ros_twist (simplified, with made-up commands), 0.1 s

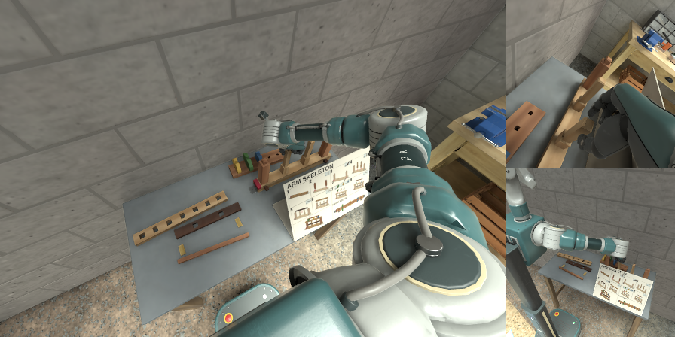R 525 -409 206, 12 -4 -99, -1 -100 4, 20, tips 15 23 124, 15 71 125, 7 43 73, -10 40 63, -22 39 58. Base. Head -27 56. Camera 118 -38 867, 50 -25 -83, -45 -89 0

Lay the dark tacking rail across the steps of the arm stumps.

twist: {linear: {x: -0.009, y: 0.005, z: 0.102}, angular: {x: 0.00, y: 0.00, z: 0.00}}
gripper: {position: 0.020}
thumb: {thumb_x: 0.000, thumb_y: 0.000, thumb_z: 0.000}
index: {index_x: 0.000, index_y: 0.000, index_z: 0.000}
middle: {middle_x: 0.000, middle_y: -0.002, middle_z: 0.012}
ring: {ring_x: 0.000, ring_y: 0.000, ring_z: 0.000}
little: {little_x: 0.000, little_y: 0.000, little_z: 0.000}
cmd_vel: {linear: {x: 0.000, y: 0.000}, angular: {z: 0.00}}
head: {pan: 0.00, tilt: 0.00}
